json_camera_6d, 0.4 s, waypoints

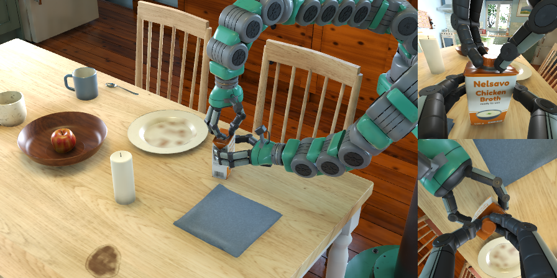R 45 -19 1600, 0 83 56, -90 25 -37, 15, tips 0 -17 145, 12 12 145, -12 19 146. L 46 23 1626, -88 -10 47, 45 -50 74, 67, tips 0 45 146, 12 -39 147, -12 -39 147. Camera 1011, 0 -83 -56
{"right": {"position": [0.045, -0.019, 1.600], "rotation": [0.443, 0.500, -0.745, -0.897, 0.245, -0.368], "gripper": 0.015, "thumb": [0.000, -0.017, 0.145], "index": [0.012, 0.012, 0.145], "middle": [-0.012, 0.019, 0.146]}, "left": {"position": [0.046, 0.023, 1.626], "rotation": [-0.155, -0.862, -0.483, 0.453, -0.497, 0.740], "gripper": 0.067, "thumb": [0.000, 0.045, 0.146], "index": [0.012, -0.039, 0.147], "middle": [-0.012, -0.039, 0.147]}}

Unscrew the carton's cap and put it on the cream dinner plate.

{"right": {"position": [0.047, -0.021, 1.603], "rotation": [0.959, 0.160, -0.236, -0.285, 0.530, -0.798], "gripper": 0.000, "thumb": [0.000, 0.006, 0.134], "index": [0.012, -0.001, 0.140], "middle": [-0.012, -0.003, 0.137]}, "left": {"position": [0.046, 0.024, 1.626], "rotation": [-0.155, -0.862, -0.483, 0.453, -0.496, 0.740], "gripper": 0.053, "thumb": [0.000, 0.027, 0.144], "index": [0.012, -0.024, 0.145], "middle": [-0.012, -0.024, 0.145]}}
